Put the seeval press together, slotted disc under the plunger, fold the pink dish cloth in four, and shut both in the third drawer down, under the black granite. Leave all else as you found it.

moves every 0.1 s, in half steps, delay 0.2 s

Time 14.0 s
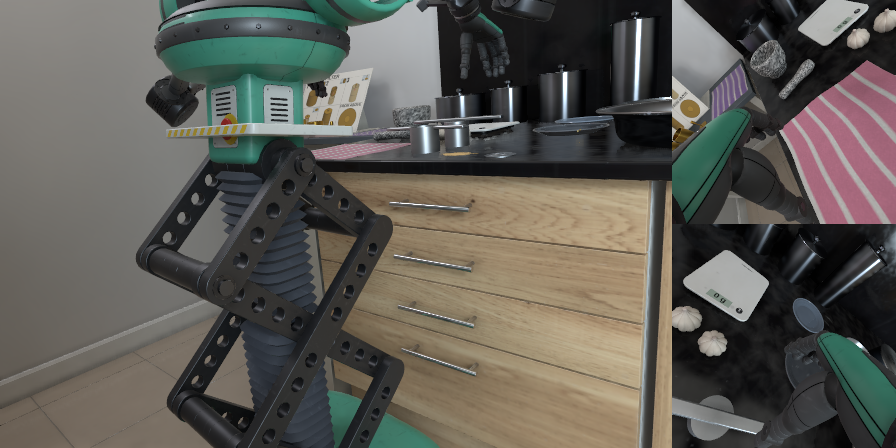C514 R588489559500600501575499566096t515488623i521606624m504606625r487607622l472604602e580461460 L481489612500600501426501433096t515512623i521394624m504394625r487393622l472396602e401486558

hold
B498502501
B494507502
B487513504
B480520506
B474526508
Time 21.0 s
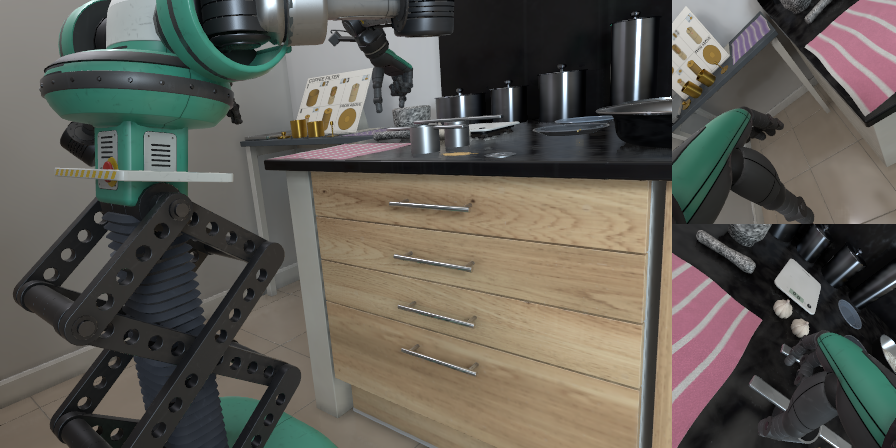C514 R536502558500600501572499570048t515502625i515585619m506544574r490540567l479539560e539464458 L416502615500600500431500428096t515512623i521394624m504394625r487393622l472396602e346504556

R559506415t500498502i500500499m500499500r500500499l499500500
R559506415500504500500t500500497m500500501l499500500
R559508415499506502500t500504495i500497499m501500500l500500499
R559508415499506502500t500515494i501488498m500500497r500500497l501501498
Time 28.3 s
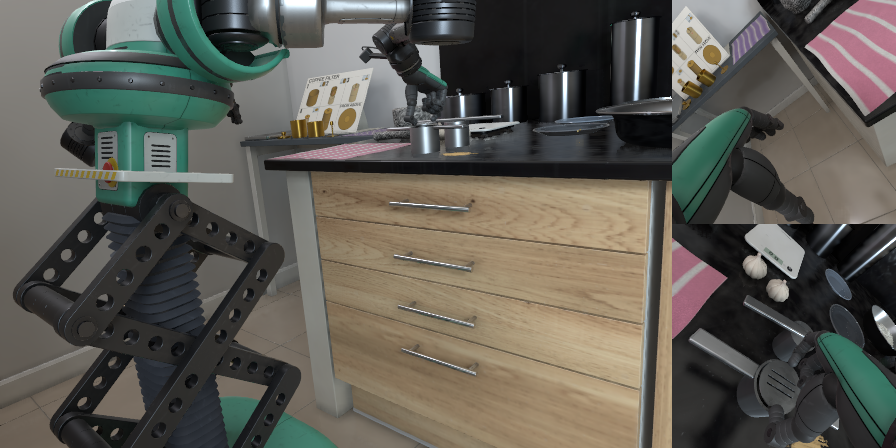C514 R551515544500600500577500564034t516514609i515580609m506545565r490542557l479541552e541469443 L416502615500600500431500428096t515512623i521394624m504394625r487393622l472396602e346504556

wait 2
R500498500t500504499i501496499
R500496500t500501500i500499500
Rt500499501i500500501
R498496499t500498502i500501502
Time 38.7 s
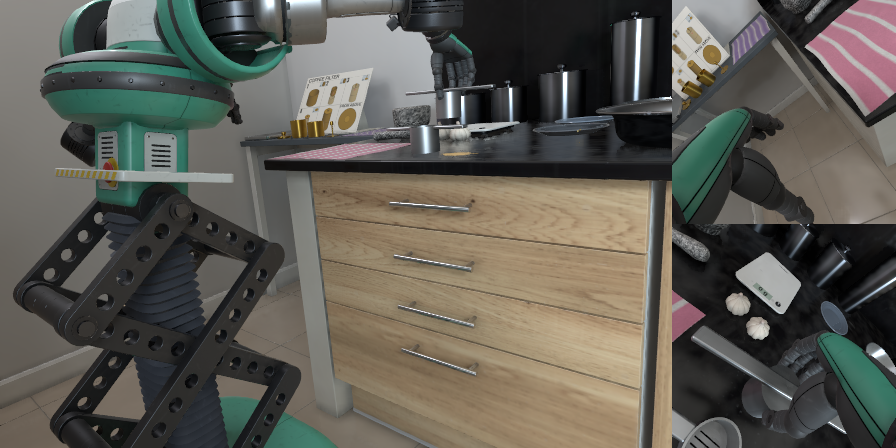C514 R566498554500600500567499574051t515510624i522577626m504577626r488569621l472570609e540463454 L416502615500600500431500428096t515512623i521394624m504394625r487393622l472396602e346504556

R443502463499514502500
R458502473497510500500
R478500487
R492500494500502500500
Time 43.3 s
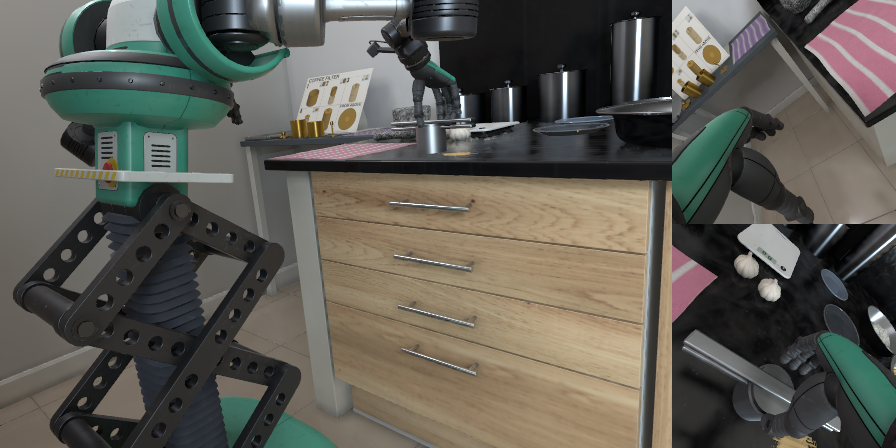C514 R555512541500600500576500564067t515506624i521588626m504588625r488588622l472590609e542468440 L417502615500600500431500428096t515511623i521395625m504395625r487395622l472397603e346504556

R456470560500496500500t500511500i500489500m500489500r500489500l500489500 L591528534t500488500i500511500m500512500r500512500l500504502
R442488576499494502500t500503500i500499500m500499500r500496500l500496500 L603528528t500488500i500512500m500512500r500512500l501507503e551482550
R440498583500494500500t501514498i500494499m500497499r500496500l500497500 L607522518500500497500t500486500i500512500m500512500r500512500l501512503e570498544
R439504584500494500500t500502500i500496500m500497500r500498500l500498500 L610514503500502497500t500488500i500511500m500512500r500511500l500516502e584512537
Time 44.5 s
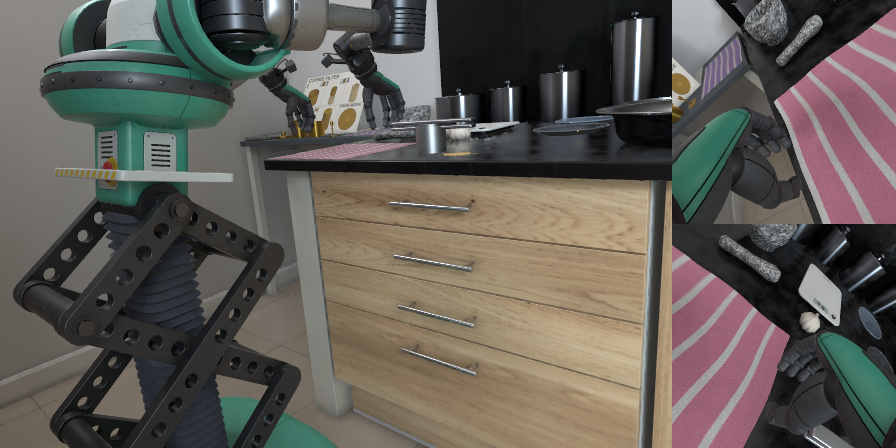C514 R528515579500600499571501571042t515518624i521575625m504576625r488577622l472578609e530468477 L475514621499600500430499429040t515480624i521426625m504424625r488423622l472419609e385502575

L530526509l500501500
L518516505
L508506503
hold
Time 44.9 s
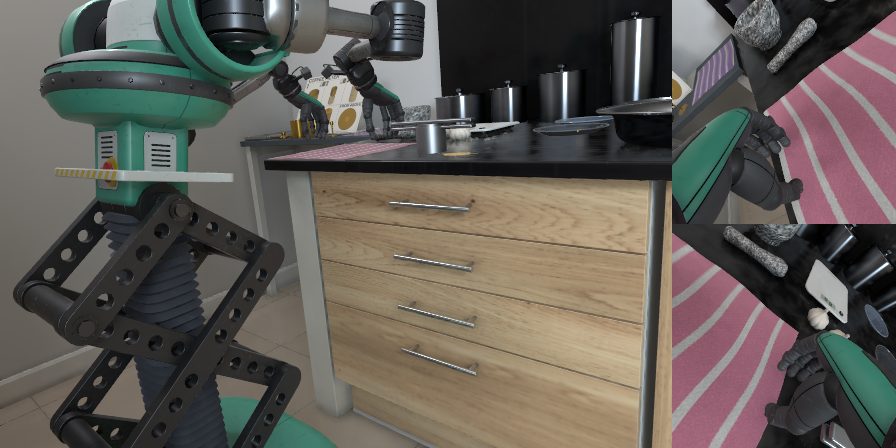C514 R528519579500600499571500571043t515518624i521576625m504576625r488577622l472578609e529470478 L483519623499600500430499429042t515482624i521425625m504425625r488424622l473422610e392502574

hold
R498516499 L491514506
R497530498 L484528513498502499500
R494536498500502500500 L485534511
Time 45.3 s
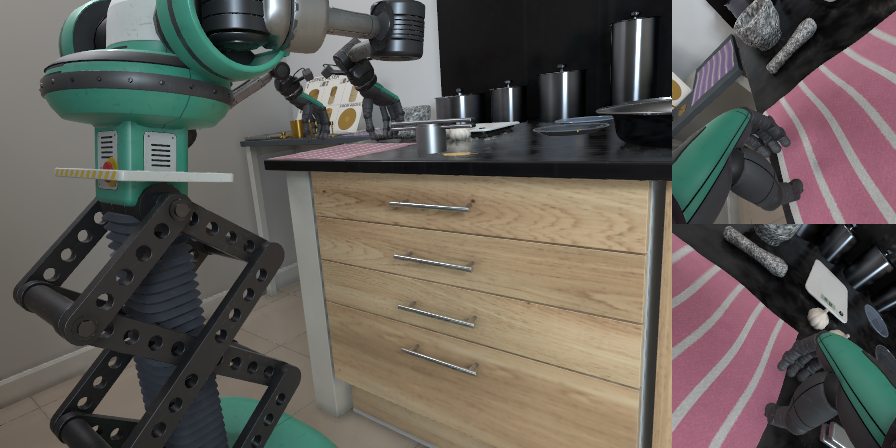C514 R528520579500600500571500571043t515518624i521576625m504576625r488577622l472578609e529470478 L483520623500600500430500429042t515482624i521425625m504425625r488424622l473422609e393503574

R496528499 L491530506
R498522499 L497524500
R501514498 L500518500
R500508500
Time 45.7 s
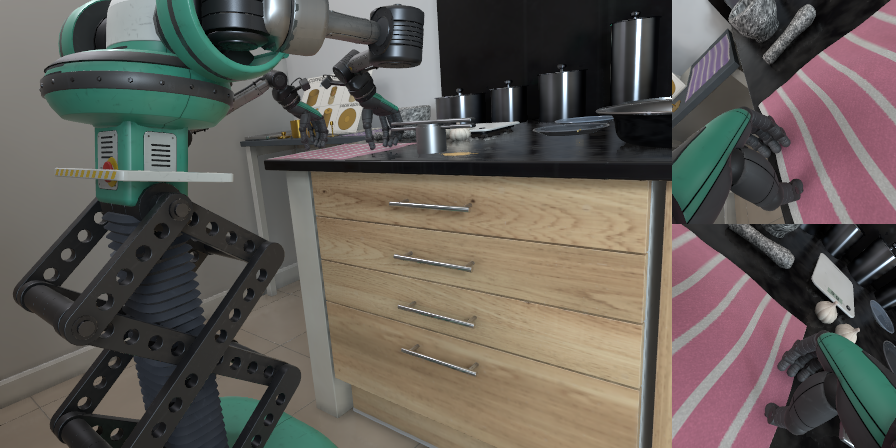C514 R527526579500600499571500570043t515518624i521576625m504576625r488577622l472578609e528473478 L481526625500600499429500430042t515482624i521425625m504425625r488424622l473422609e390504573

hold
Li500499500m500499501
hold
R501506498 Lm500498501
Ri500501500
hold
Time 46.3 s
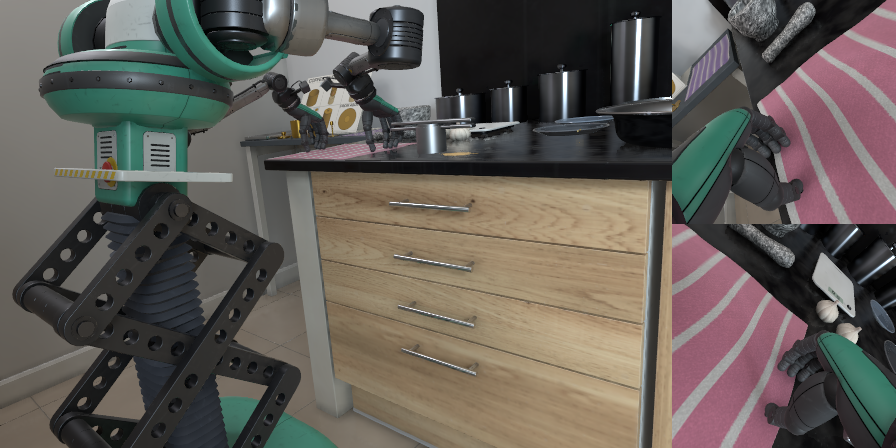C514 R527527578501600500571499570043t515518624i521575625m504576625r488577622l472578609e528474478 L481527625500600500429500430042t515482624i521425625m504425625r488424622l473422609e390505573

Rt500502500i500498500m500498500r500497500l500497500 Lt500498500i500502500m500501501r500503500l500502500
Rt500504500i500496500m500496500r500495500l500495500 Lt500495500i500504500m500504500r500505500l500504500
Rr500495500 Lr500505500
Rt500504500i500496500m500496500r500495500l500495500 Lt500496500i500504500m500504500r500505500l500504500
Rt500504500i500496500m500496500r500495500l500495500 Lt500496500i500504500m500504500r500505500l500504500
Ri500496500m500496500r500495500l500495500 Li500504500r500505500l500504500
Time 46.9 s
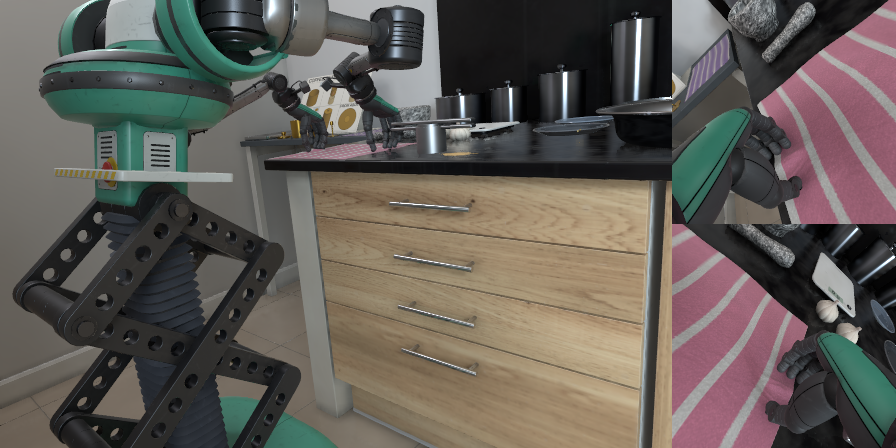C514 R527527578500600500571500570037t515521624i521573625m504572625r488572622l472574609e528474478 L481527625500600500429500430035t515478624i521428625m504428625r488428622l472425609e390505573

Rt500504500i500496500m500496500r500495500l500495500 Lt500496500i500504500m500504501r500505500l500505500
Rt500504500i500496500m500496500r500495500l500495500 Lt500496500i500504500m500504501r500505500l500505500
Rt500504500i500496500m500496500r500495500l501495500 Lt500496500i500504500r500505500l500505500
Rt500504500i500496500m500496500r500495500l501494500 Lt500496500i500504500m500504500r500505500l500505500
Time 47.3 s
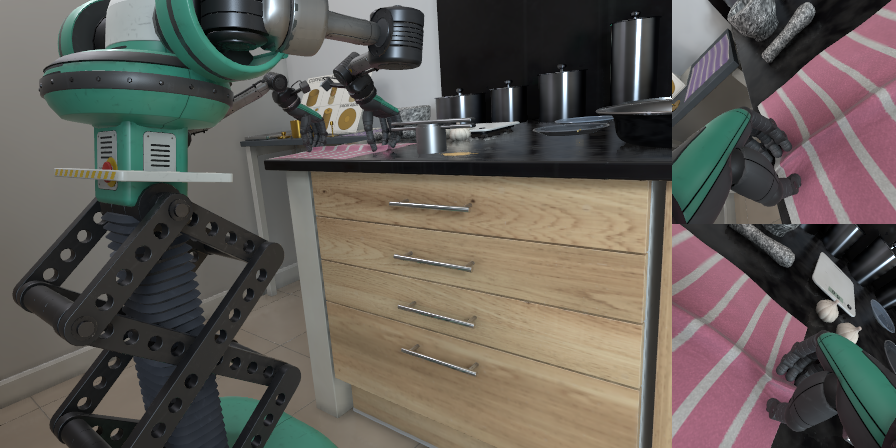C514 R527527578500600500571500570029t515524624i521568625m504568625r488566622l472568609e528474478 L481527625500600500429500430027t515475624i521432625m504433625r488434622l472431609e390505573

Rt500504500i500496500m500496500r500495500l500495500 Lt500496500i500504500m500504500r500505500l500506500
Rt500504500i500496500m500496500r500495500l500495500 Lt500496500i500504500m500504500r500505500l500506500
Rt500505500i500496500m500496500r500495500l500495500 Lt500496500i500504500m500504500r500505500l500506500
Rt500505500i500496500m500496500r500495500l500495500 Lt500495500i500504500m500504500r500505500l500506500
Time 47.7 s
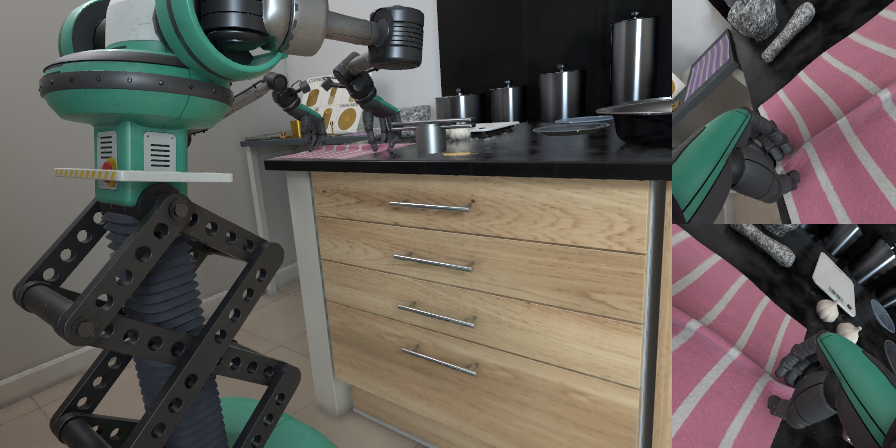C514 R527527578500600500571500570021t515528624i521564625m504563625r488560622l472561609e528474478 L481527625500600500429500430018t515471624i521437625m504438625r488440622l472437609e390505573

Rt500505500i500496500m500496500r500495500l500495500 Lt500495500i500504500m500504500r500505500l500506500
Rt500505500i500496500m500496500r500495500l500494500 Lt500495500i500504500m500504501r500505500l500506500
Rt500505500i500496500m500496500r500495500l500494500 Lt500495500i500504500m500504501r500506500l500506500
R502506501t500506500i500496500m500496500r500494500l500495500 Lt500494499i500504500m500504500r500506500l500506500
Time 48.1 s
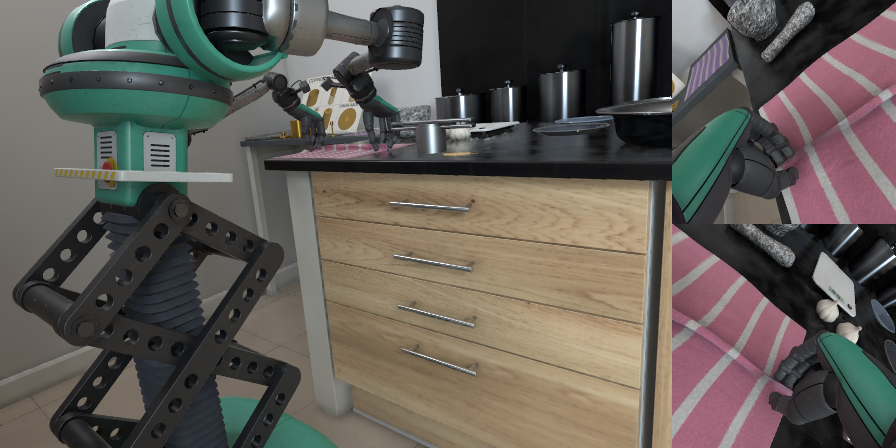C514 R527527578500600500571500570012t515532624i521559625m504558625r488554622l472555609e528474478 L481527625500600500429500430009t515467625i521442625m504443625r488446622l472445610e390505573

Rt500506499i500496500m500496500 Lt500494500i500504500m500504500
Rt500506499i500496500m500496500 Lt500495500i500504500m500504500
Rt500506500i500496500m500496500 Lt500495500i500505500m500504500
Ri500495500m500495500 L500506500t500493499i500505499m500505500
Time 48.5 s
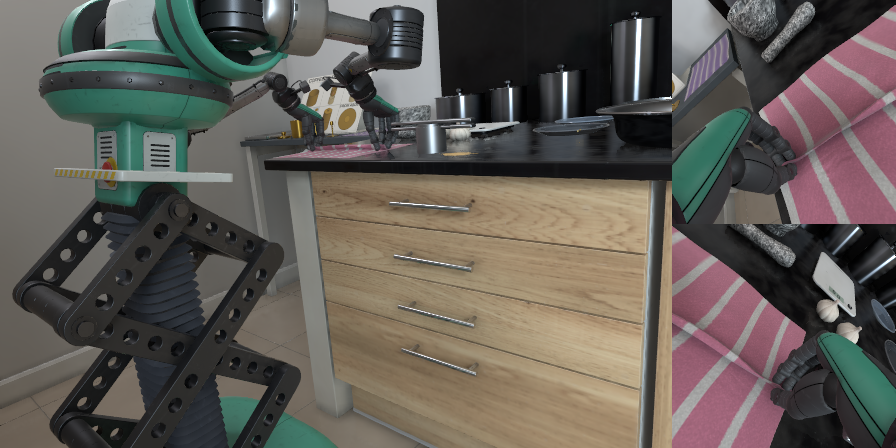C514 R527527578500600500571500570002t515537624i521554625m504554625r488548622l472549609e528474478 L481527625500600500429500430000t515462625i521446625m504448625r488453622l472451610e390505573

Ri500495499m500495500 Lt500497499i500506498m500505500
Rt500501499i500494498m500494499 Lt500490497m500502499
Rt500510497m500497498 Lt501484495i499507497m500503498
Rt501516495i499492497m500497498 Lt501479493i499509497
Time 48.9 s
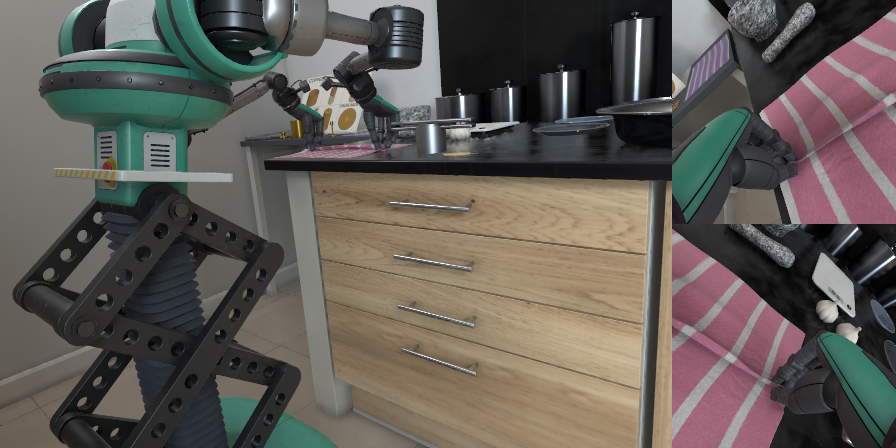C514 R527527579500600500571500570000t515538626i521552626m504551626r488547622l472549609e528474478 L481527625500600500429500430000t515463626i521449626m504451626r488453622l472451610e390505573

R500506500t501521493i499491496m501496497 L500504500m500504498
R500496500 L500494500
R502484501 L502482501
R503468502i498489496m500496498 L502468504
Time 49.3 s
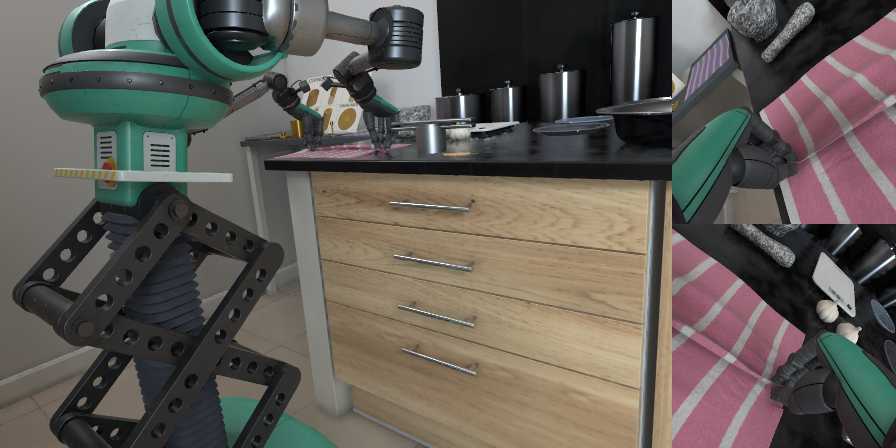C514 R527527578500600500571500570000t516539625i522553626m504550625r488547622l472549609e528474478 L481527625500600500429500430000t515461625i522448626m504450625r488453622l472451610e390505573

R505454503 L504456505
R508440506 L507440507
R512428511 L510428510
R515420513 L512420514
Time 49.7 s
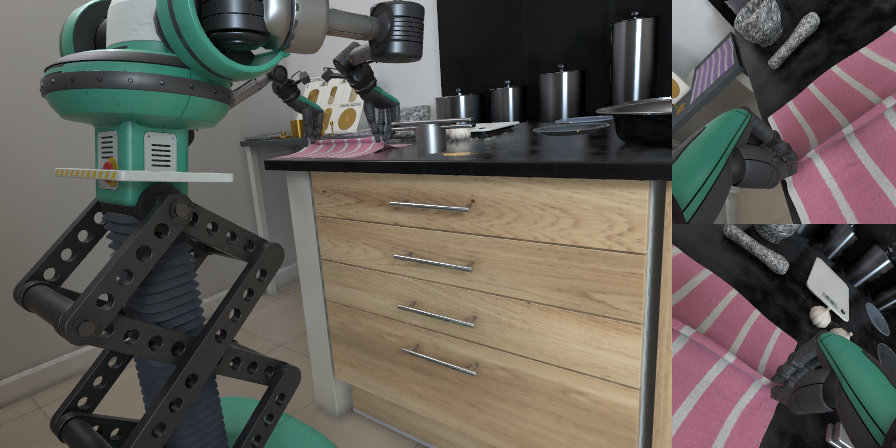C514 R528520579500600500571500570000t515539625i522553626m504550625r488547622l472549609e529471478 L481520626500600500429500430000t515460625i522448626m504450625r488453622l472451610e392503574

R516418511 L514418515
R514418512 L512418514
R512422511 L511422512
R510436507 L509438511
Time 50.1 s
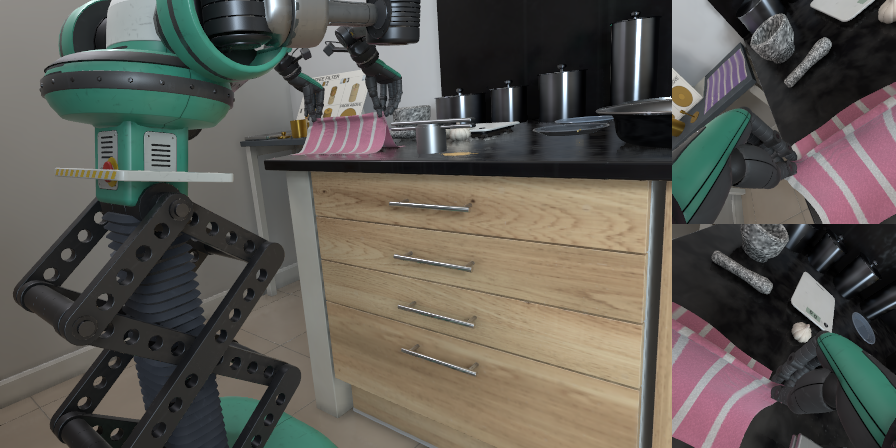C514 R531504582500600500571500570000t515539625i522553626m504550625r488547622l472549609e528464480 L484504628500600499429500430000t515460625i522448626m504450625r488453622l472451610e398496578

R508454506 L507456507503500500500
R505476503 L502476504
hold
hold
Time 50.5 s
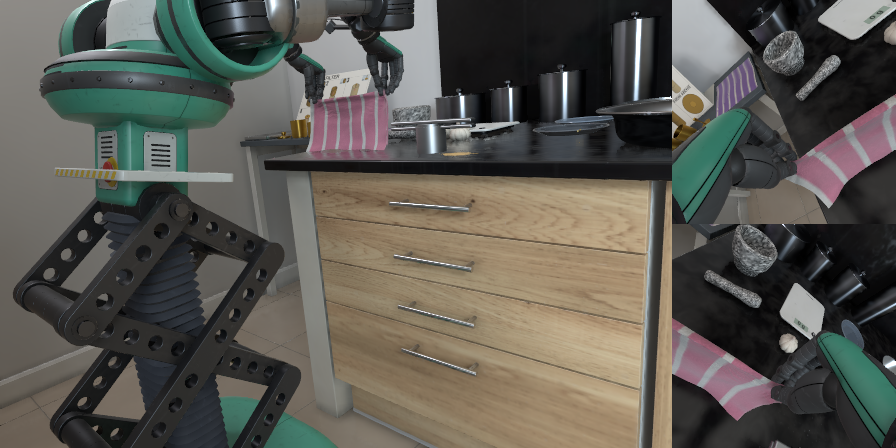C514 R532492583500600500571500570000t515539625i522553626m504550625r488547622l472549609e526458482 L486492630500600500429500429000t515460625i522448626m504450625r488453622l472451610e404489580

L500500500
hold
hold
hold
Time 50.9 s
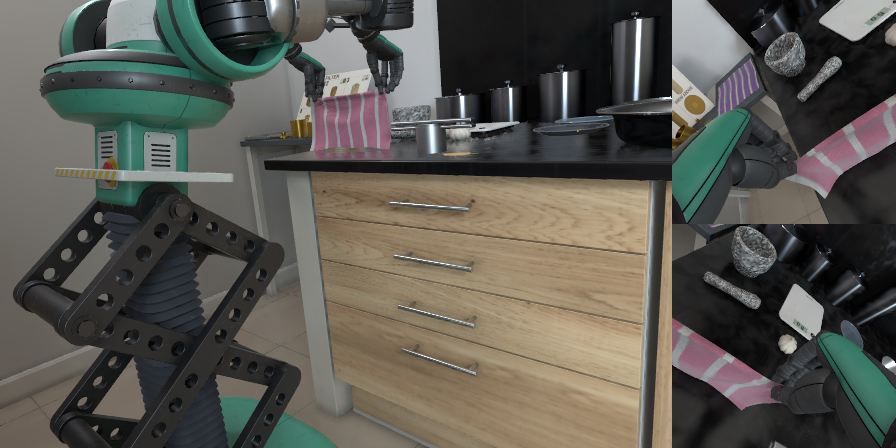C514 R533491583500600500571500570000t515539625i522553626m504550625r488547622l472549609e526457482 L486491630500600500429500429000t515460625i522448626m504450625r488453622l472451610e404488580

R490520490 L490520490
R480542479 L479542481
R470554469502500497500 L469552471501500498500
R466550464505500496500 L464548465503500495500
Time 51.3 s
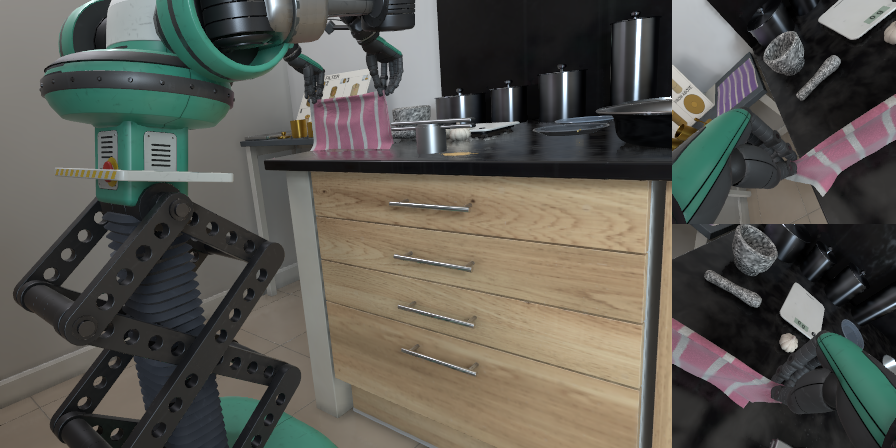C514 R531494582500600500571500570000t515539625i522553626m504550625r488547622l472549609e526458482 L485494629500600501429501429000t515460625i522448626m504450625r488453622l472451610e403489580

R460546460506500495500 L459548461506500495500
R458546459506500495500 L458546459506500495500
R460546460506500495500 L458546459506500495500
R461548458505500493500 L458546459506500495500e422526475
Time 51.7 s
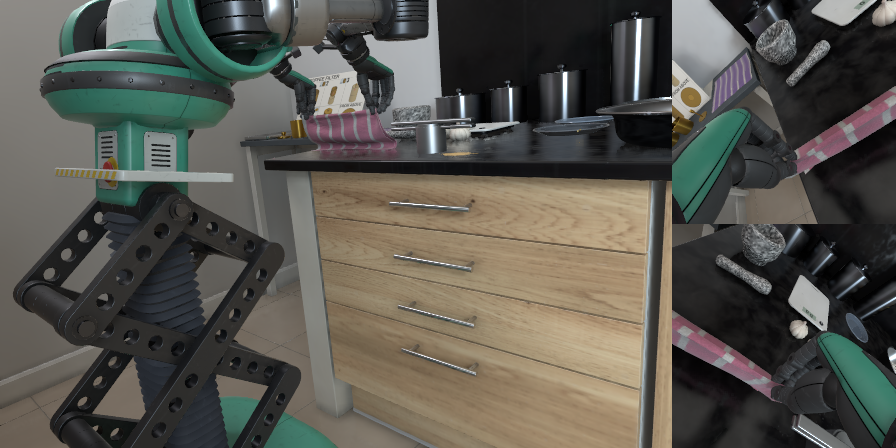C514 R524504575504600504571495570000t515539625i522553626m504550625r488547622l472549609e531463476 L478505622503600504429505430000t515460625i522448626m504450625r488453622l472451610e391499577

R461546458505500493500 L457546460506500495500
R460548460506500495500 L459546461505500493500i498511496
R460546460507500493500 L459546461505500493500
R460546460507500493500 L460544460507500493500
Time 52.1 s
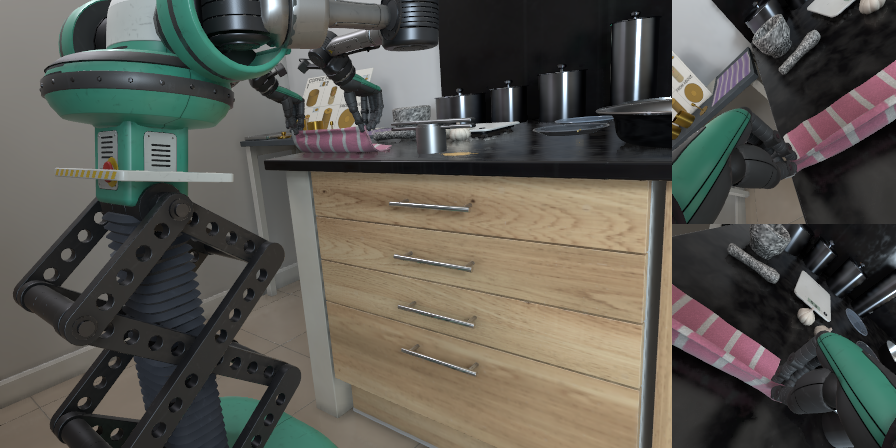C514 R516514567508599508571489570000t515539625i522553626m504550625r488547622l472549609e534467470 L469514614508599509429512430000t515460625i522448626m504450625r488453622l472451610e376505572

R463536462507500493500e502528487 L462538464509500491500
R466528464507500493500 L464530468509500491500
R472520471507500490500 L469520471509500491500
R477514474507500490500 L474512474507500493500
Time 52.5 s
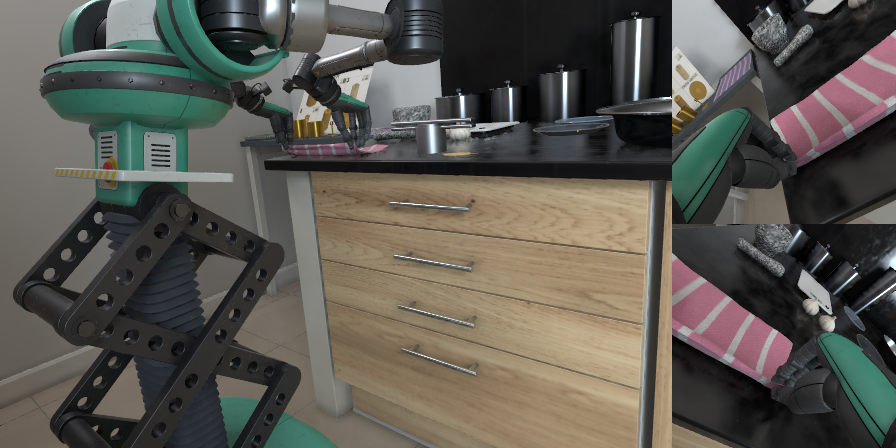C514 R508523559513598514570481569000t515539625i522553626m504550625r488547622l472549609e535472467 L462523606514598514430520431000t515460625i521448626m503450625r488453622l472451610e361507564

R484508484t501511496i499495498m500501499r499505500l499504500 L484506484505500496500t501489496i500504498m501499499r499495500l499495500
Rt500498498i500508500m500510500r500510500l499511501 Lt500502499i500492501m500490500r500490500l499488500
R500500500500500500500t500489499i499513500m500511500r499521502l500517500 L499502502t500512499i500487499m500486500r499479502l500482500
Rt500486500i499512499m500513500r500515501l500515500 Lt500515500i500486500m500488500r500484501
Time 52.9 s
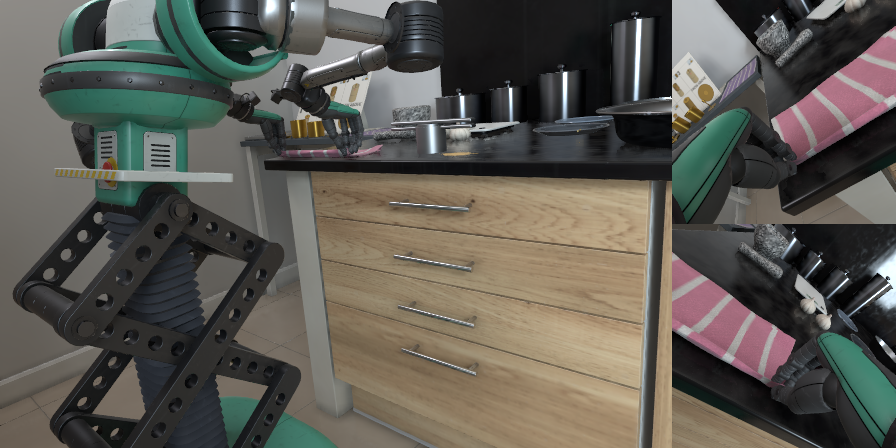C514 R504525555518597518569474568000t515540625i522554626m504551625r487549622l472551609e535475466 L457525602518597518431526432000t515460625i521447626m504449625r487451622l472449610e351507557

Ri500509499m500509500r500510499l501508499 L500500500t500512500i500490499m500491500r500490499
Rt500495500i500503499l501505499 Lt500505500i500496500l501496499
hold
Li500501500
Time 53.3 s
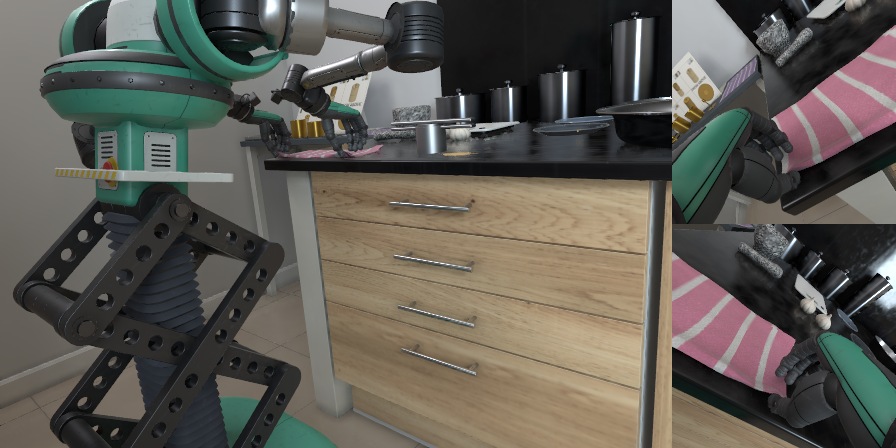C514 R504525555518597518569474568023t515528624i521566625m504565625r487566622l472567609e534475466 L457525602518597518431526432023t515473625i521433626m504435625r487434622l472433610e351507557

Ll500499500
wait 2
R496480495t499497500i500503500m500503500r500503500l500503500 L497482498t500503500i500497500m500497500r500497500l500497500
R492462490 L493464495499502502500t500502500
R491454484495498504500 L496456499497508505500t500507500i500492500m500492500r500492500l500492500
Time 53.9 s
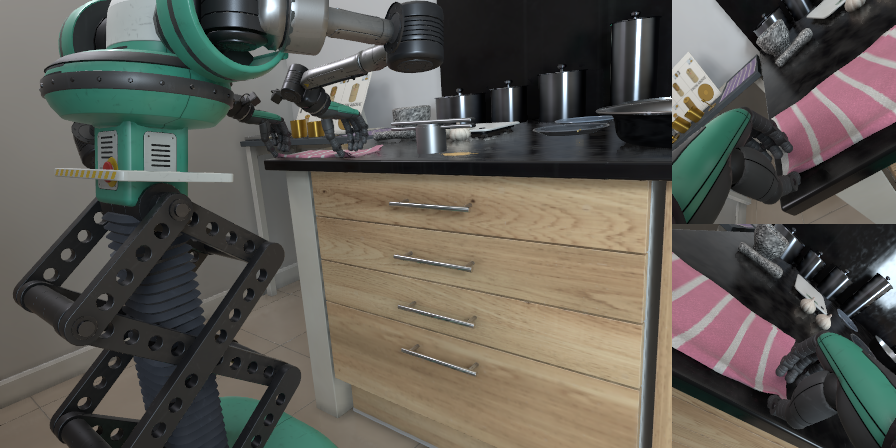C514 R504525555518597518569474568024t515527624i521567625m504566625r487567621l472569609e534475466 L457525602518597518431526432024t515473624i521434626m504434625r487433621l472431609e351507557

R490460479489500512500t500499500 L499458502493516510500t500507500i500493500m500493500r500492500l500493500
R493470475492514526500 L501458508490522515500l500494500
R496476471495532538500 L504458512487526518500
R498482464502556550500 L502456514486528520500
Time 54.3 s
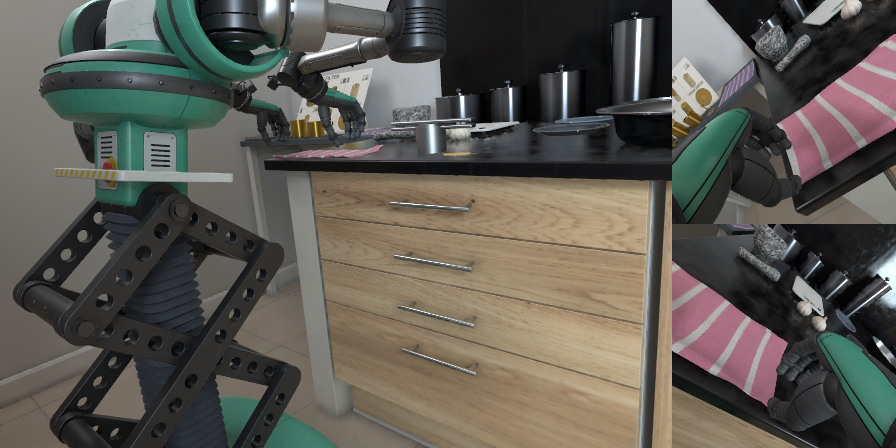C514 R502517552515598515570479569030t515525624i521570625m504569625r487570621l472572609e536472465 L457518602516598515427522435037t515479625i521427626m504427625r487426621l472424609e352503562

R497486459506576558500 L504458512487528518500t500501500
R500496451506588558500e506514477 L503466509489522512500
R506504443503592556500e513492468 L501476506491516509500
R508514432501596552500e516478455 L499486502
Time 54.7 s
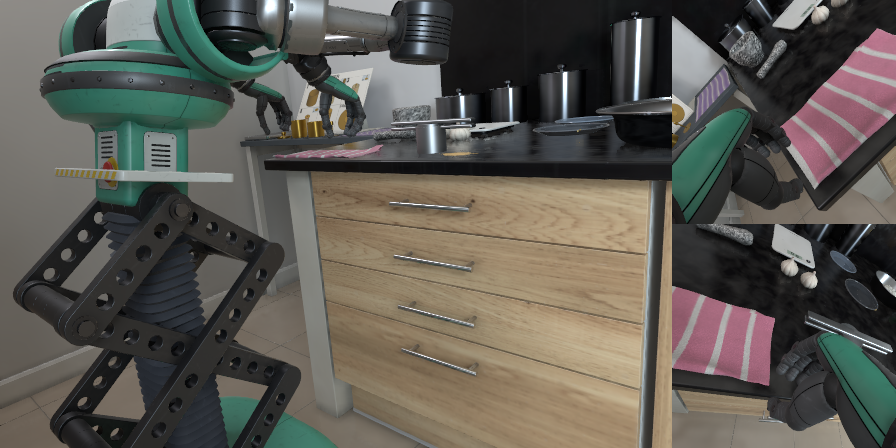C514 R500513545486598516592506539030t515525624i521570625m504569625r487570621l472572609e536475461 L457509604504600504414506449042t515482624i521425626m504425625r487423621l472422609e358496571

R509526424498598548500e514496444
R511538422497600542500e510516436 L500498500500500500500
R514548424499600536500e503534429
R515556433504602529500e499536424
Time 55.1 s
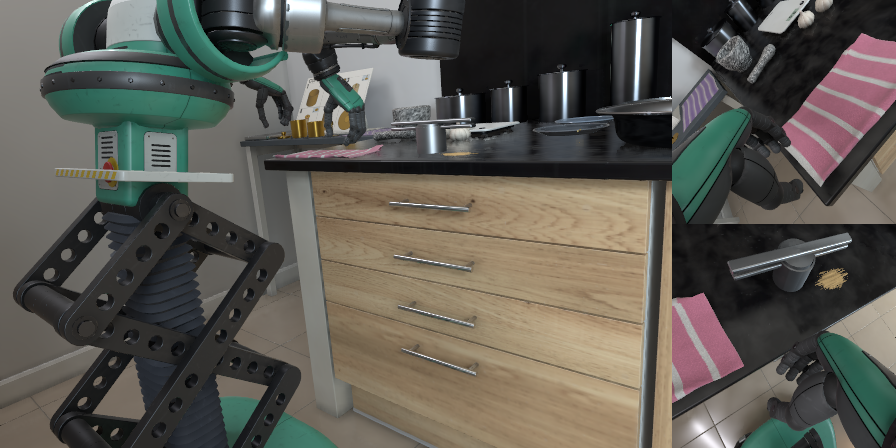C514 R501516533468588535588542476030t515525624i521570625m504569625r487570621l472572609e539473452 L457506605500600500410500455042t515482624i521425626m504425625r487423621l472422609e362495573

R516566438509602526500
R516572445514600522500
R516574453516600519500
R516576460519600518500
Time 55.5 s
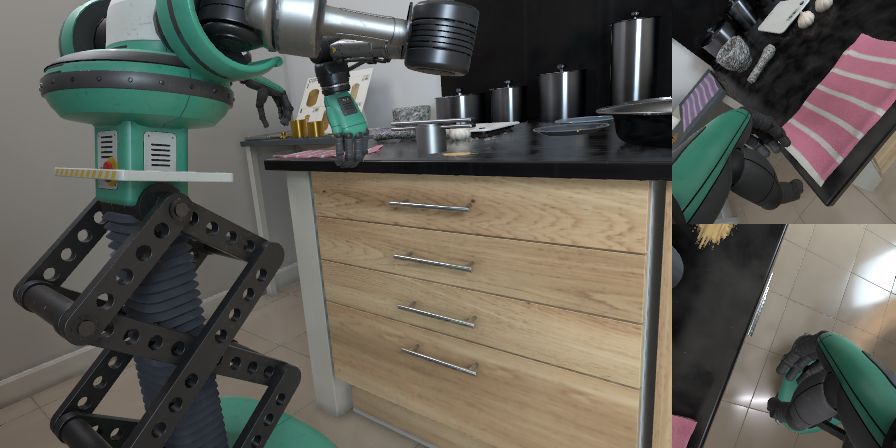C514 R504527519482580558539560430030t515525624i521570625m504569625r487570621l472572609e539480437 L457506605500600500410500455042t515482624i521425626m504425625r487423621l472422609e362495573

R516576463522600520500
R518576464526600523500
R517576465527598524500
R518576467529598525500
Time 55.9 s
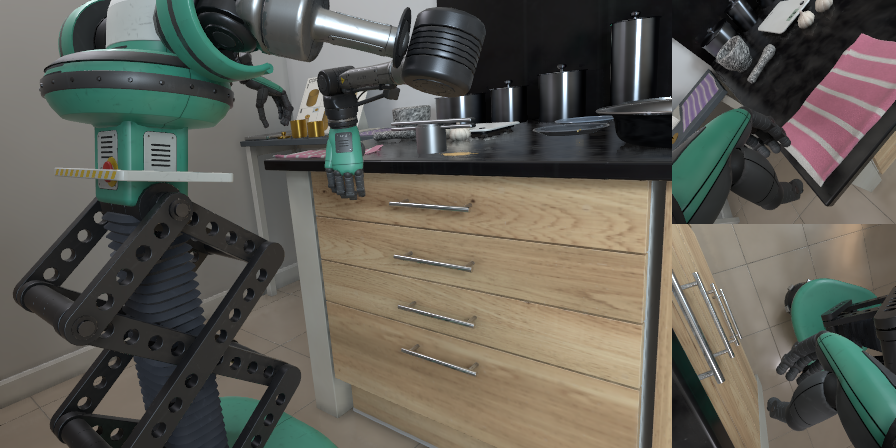C514 R509542511518570569478571433030t515525624i521570625m504569625r487570621l472572609e536486421 L457506605500600500410500455042t515482624i521425626m504425625r487423621l472422609e362495573

R519576469531596526500
R521578473534594528500
R520574478535588527500
R516552484528562519500
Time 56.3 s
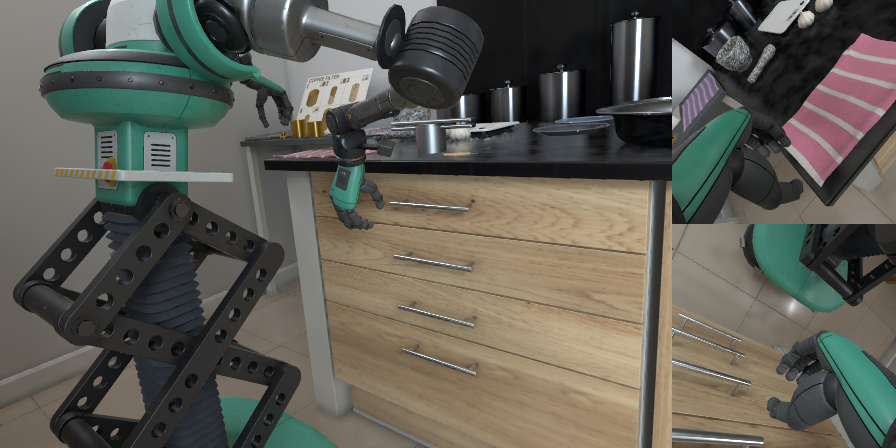C514 R514558504552563558433572481030t515525624i521570625m504569625r487570621l472572609e530488408 L457506605500600500410500455042t515482624i521425626m504425625r487423621l472422609e362495573

R507526493516534511500
R506514499511520505500 L500500500
R506512499509516504500
R506512499508516506500
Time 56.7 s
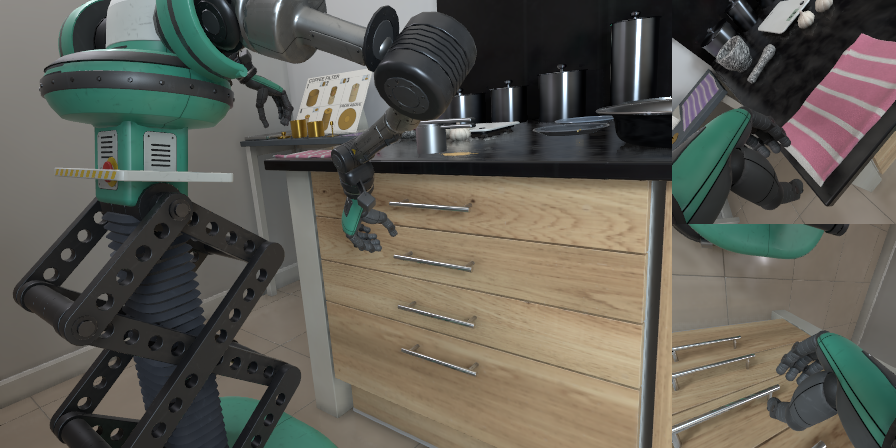C514 R518569500566562542425561527030t515525624i521570625m504569625r487570621l472572609e526490402 L457506605500600500410500455042t515482624i521425626m504425625r487423621l472422609e362495573

R504512498508516506500
R502512501508516506500e478524487
R499512504509516504500e451550473
R503512500509516504500e427564461
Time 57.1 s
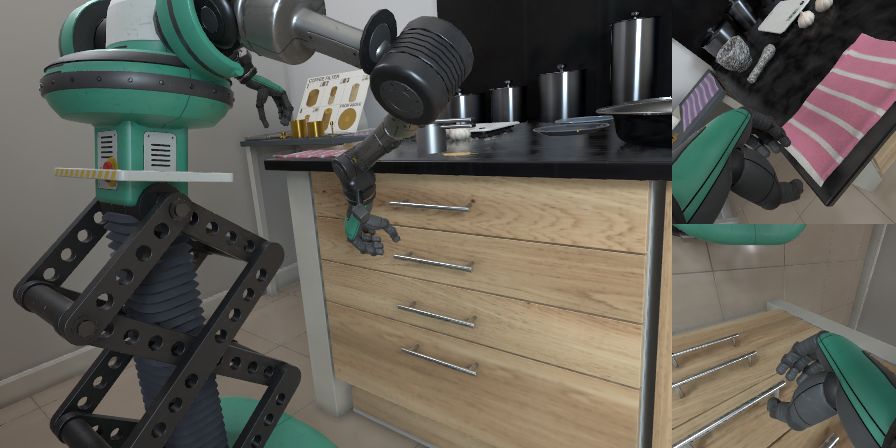C514 R519572499568563538427556539030t515525624i521570625m504569625r487570621l472572609e525492401 L457506605500600500410500455042t515482624i521425626m504425625r487423621l472422609e362495573

R506512495509518504500e413564461
R508516496511522508500e384574463
R511524498521534512500e339590473
R513532495526544516500e316586491
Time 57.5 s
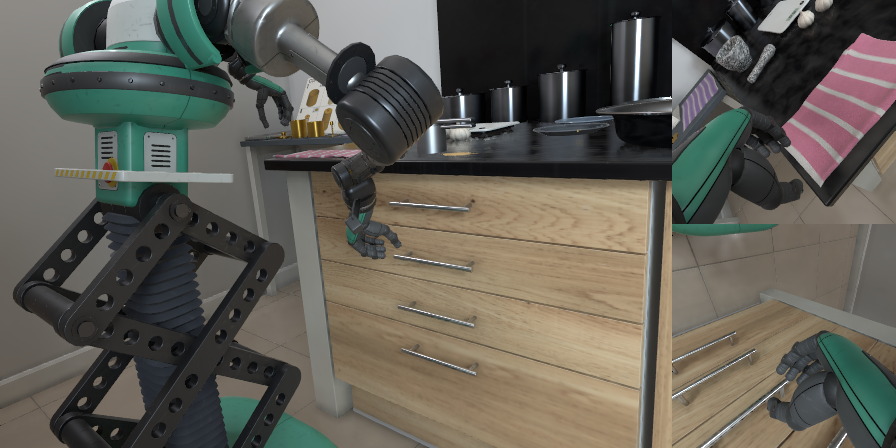C514 R520574500570563534430550551030t515525624i521570625m504569625r487570621l472572609e512503395 L457506605500600500410500455042t515482624i521425626m504425625r487423621l472422609e362495573

R515532496529548515500e326566512
R516534501538556522500e325554541
R518542505551568528500e329544566
R521544508559574534500e373528567
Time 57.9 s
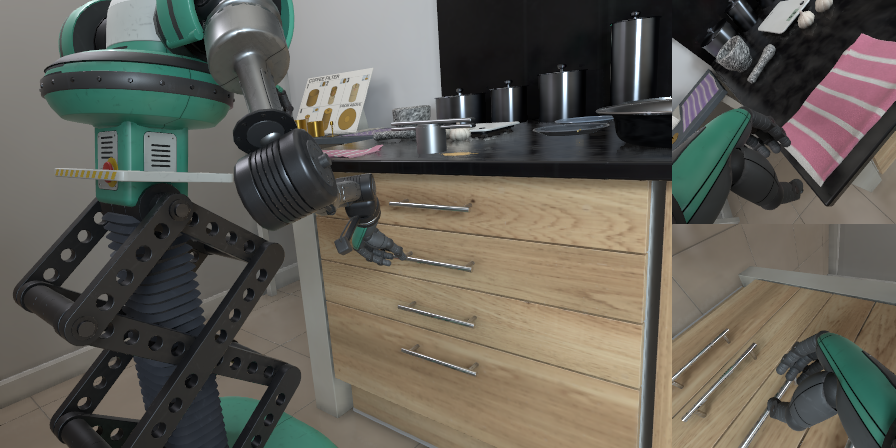C514 R523580499571565525443532576030t515525624i521570625m504569625r487570621l472572609e479519393 L457506605500600500410500455042t515482624i521425626m504425625r487423621l472422609e362495573

R522542510563572536500
R520542509566566541500
R521542508570564544500
R524538504570560546500e559508492
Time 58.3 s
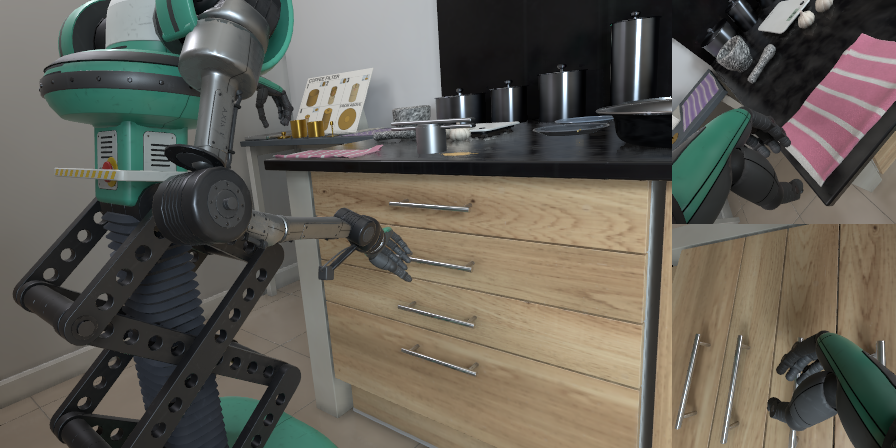C514 R527589499565574518485489598030t515525624i521570625m504569625r487570621l472572609e453525404 L457506605500600500410500455042t515482624i521425626m504425625r487423621l472422609e362495573

R522536503569554548500e575506491
R519530501561542542500e568506496
R514524500547530530500e550504505
R508514499526518518500
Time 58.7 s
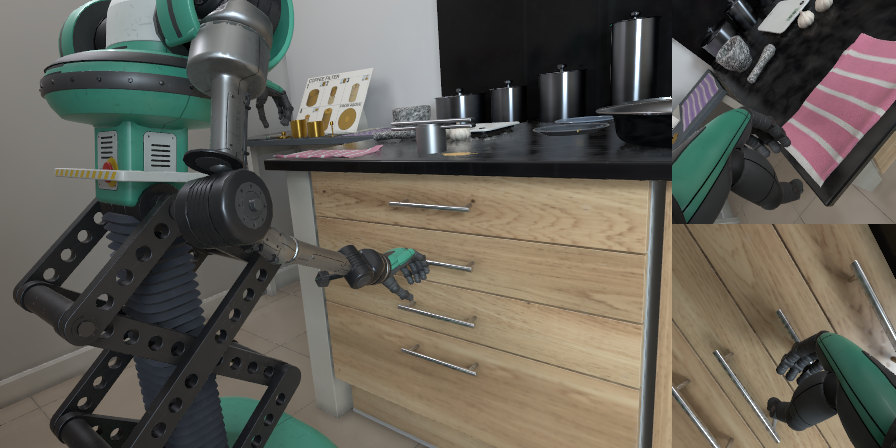C514 R530598500549581533536447577030t515525624i521570625m504569625r487570621l472572609e463527404 L457506605500600500410500455042t515482624i521425626m504425625r487423621l472422609e362495573

R503504500511508508500
hold
hold
hold
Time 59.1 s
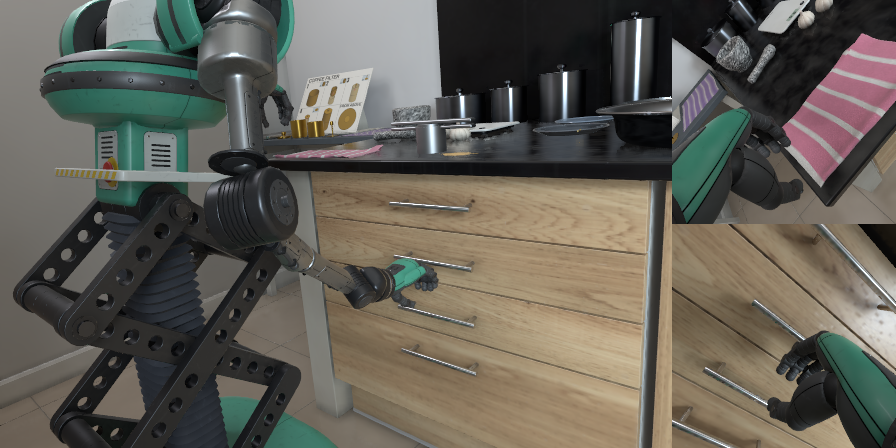C514 R532602500542579544555439557030t515525624i521570625m504569625r487570621l472572609e469527405 L457506605500600500410500455042t515482624i521425626m504425625r487423621l472422609e362495573

hold
R510520514
R521542527
R531558536
R531562536
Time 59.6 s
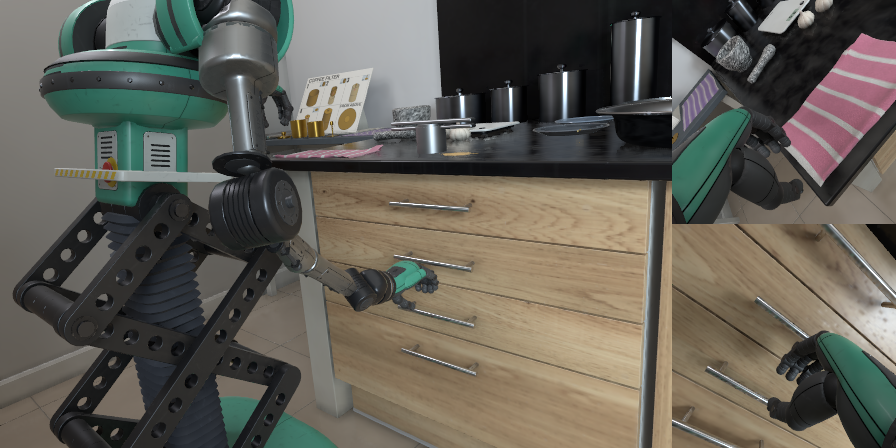C514 R533604502543579544555438557030t515525624i521570625m504569625r487570621l472572609e471528406 L457506605500600500410500455042t515482624i521425626m504425625r487423621l472422609e362495573

R525550530
R520536521
R516528516
R512524514
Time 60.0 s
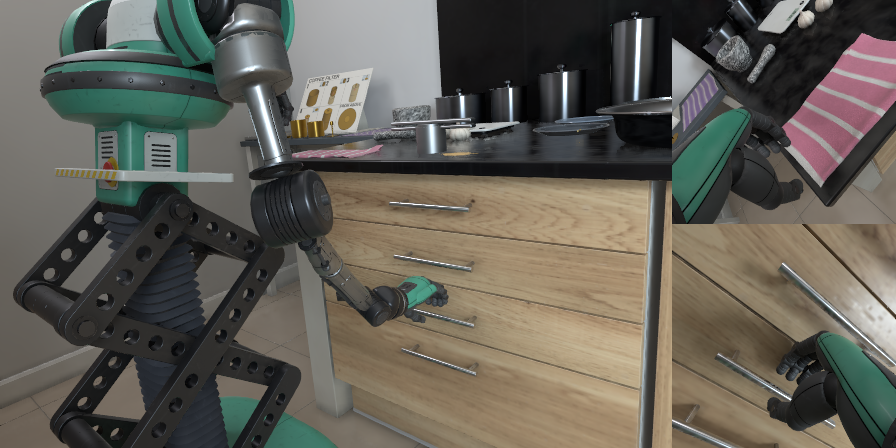C514 R539616508543579545555438557030t515525624i521570625m504569625r487570621l472572609e480532420 L457506605500600500410500455042t515482624i521425626m504425625r487423621l472422609e362495573

R509514509
R502506504
hold
Rt500502500i500498500m500498500r500498500l500497500
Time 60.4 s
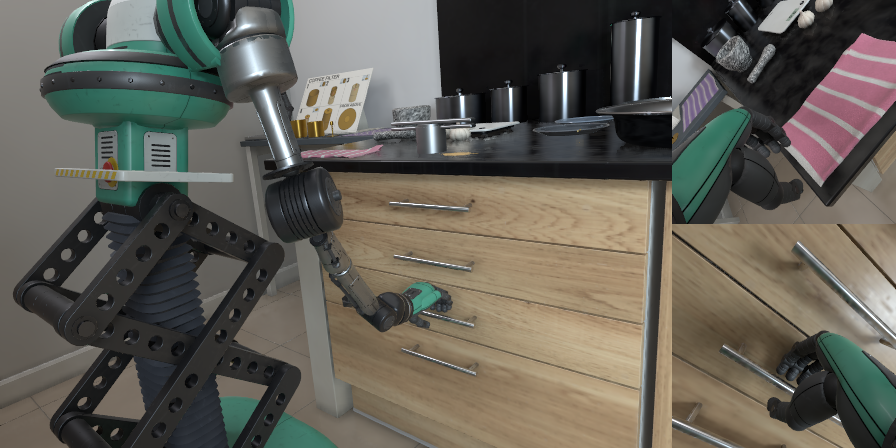C514 R542620511543579544555438557030t515525624i521570625m504569625r487570621l472572609e484533428 L457506605500600500410500455042t515482624i521425626m504425625r487423621l472422609e362495573

Rt500504500i500496500m500496500r500495500l500495500
Rm500495500l500495500
Rt500504500i500496500m500495500r500495500l500495500
Rt500503500i500496500m500495500r500495500l500495500
Rt500503500i500496500m500495500r500495500l500495500
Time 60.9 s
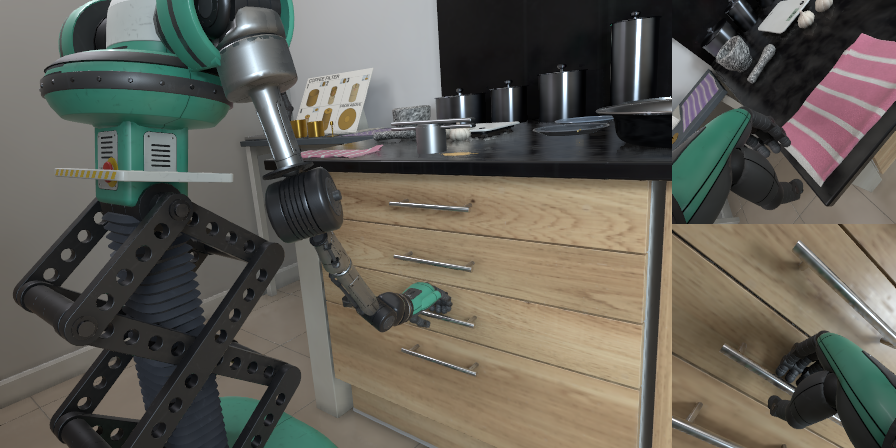C514 R542620511543579544555439557024t515528624i521566625m504566625r487566621l472568609e484533428 L457506605500600500410500455042t515482624i521425626m504425625r487423621l472422609e362495573

Rt500503500i500496500m500495500r500495500l500496500
Rt500503500i500496500m500495500r500495500l500496500
Rt500504500i500496500m500495500r500495500l500496500
Rt500504500i500496500m500495500r500495500l500496500
